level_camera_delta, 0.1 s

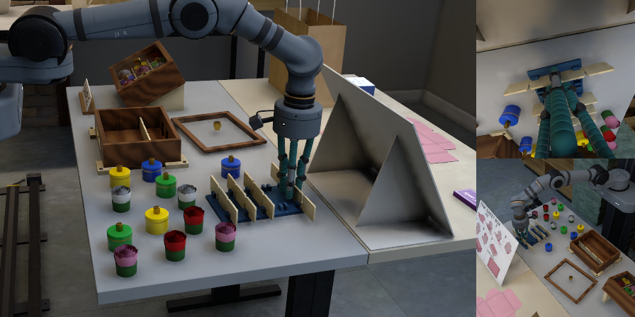R 146 606 1152, 0 100 0, 77 0 -64, 23. Base. Camera 1435, 2 42 91, 100 -5 0

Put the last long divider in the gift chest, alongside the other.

R500499500500500500477
